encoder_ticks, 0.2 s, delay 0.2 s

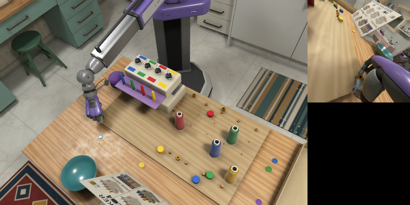R joints 41 81 255 32 -58 -59, 706 -450 12, 0 0 -100, 99 10 0, 0, tips 18 34 104, 19 60 104, 7 31 74, -8 28 67, -17 30 58. Torso joints 693. Base. Camera 1384 -127 1037, -58 -4 -81, 8 99 -11
2516,2965,255,2407,1391,1381,0,18,34,104,19,60,104,7,31,74,-8,28,67,-17,30,58,693,0,0,2048

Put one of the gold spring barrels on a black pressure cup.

2513,2997,246,2396,1365,1403,0,18,38,102,20,53,101,7,33,70,-8,28,63,-16,31,58,693,0,0,2048
